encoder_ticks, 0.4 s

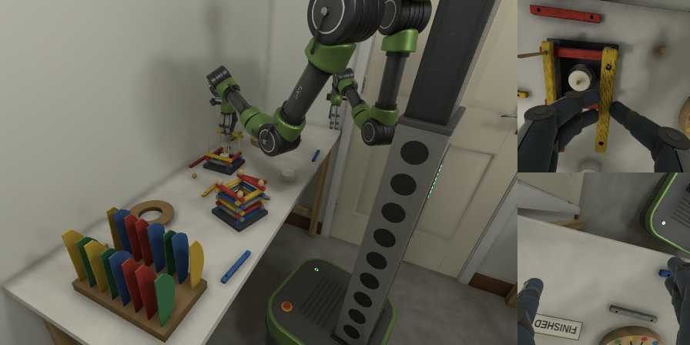R joints 37 -12 129 -13 -79 -161, 345 -451 902, 0 0 -100, -54 84 0, 126, tips 0 -75 145, 12 75 147, -12 74 147. L joints -13 20 95 35 -93 125, 576 45 919, 0 0 -100, 23 -97 0, 8, tips 0 14 144, 12 -11 147, -12 -11 146. Torso joints 635. Base. Camera -204 877 1381, 52 -70 -50, -78 -62 5
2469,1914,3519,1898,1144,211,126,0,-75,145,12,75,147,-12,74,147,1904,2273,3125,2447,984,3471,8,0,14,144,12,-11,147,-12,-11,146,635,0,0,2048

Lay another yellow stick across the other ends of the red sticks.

2469,1914,3519,1898,1144,211,126,0,-75,145,12,74,147,-12,73,147,1904,2250,3049,2448,1066,3414,0,0,-5,135,12,4,140,-12,4,140,635,0,0,2048
